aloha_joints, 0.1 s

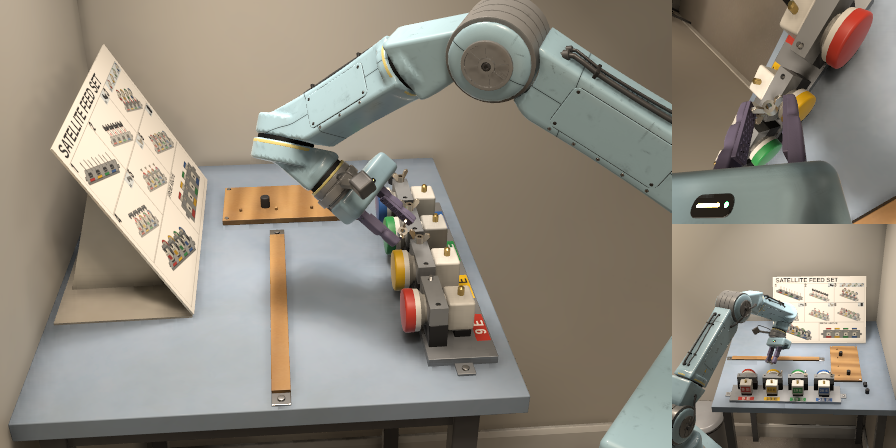R joints -17 56 -7 72 -48 129 -24, 536 98 113, -73 -27 -62, 2 91 -41, 30. Torso joints 512. Base. Camera -3 929 692, 53 -69 -49, -80 -61 -1
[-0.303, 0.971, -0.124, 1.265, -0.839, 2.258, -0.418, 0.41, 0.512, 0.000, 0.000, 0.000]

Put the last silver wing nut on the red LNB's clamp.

[-0.267, 0.972, -0.001, 1.364, -0.936, 2.424, -0.756, 0.28, 0.512, 0.000, 0.000, 0.000]
